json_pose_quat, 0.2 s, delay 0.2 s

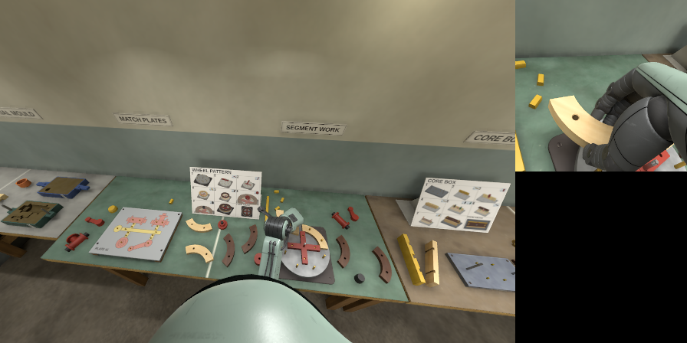R 496 -205 134, 22 6 -97, 45 -89 5, 32, tips 21 30 148, 31 81 150, 9 81 149, -14 52 66. Base. Head -9 45. Camera 110 -12 896, 70 -11 -71, -15 -99 0
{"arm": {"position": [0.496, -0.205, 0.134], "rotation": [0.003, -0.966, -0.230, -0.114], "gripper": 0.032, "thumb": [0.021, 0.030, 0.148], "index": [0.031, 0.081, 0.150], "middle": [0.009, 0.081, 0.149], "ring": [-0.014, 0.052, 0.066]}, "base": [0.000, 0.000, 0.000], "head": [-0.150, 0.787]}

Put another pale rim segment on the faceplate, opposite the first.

{"arm": {"gripper": 0.017, "thumb": [0.024, 0.058, 0.139], "index": [0.029, 0.067, 0.146], "middle": [0.008, 0.068, 0.144]}, "base": [-0.090, 0.000, -0.003]}
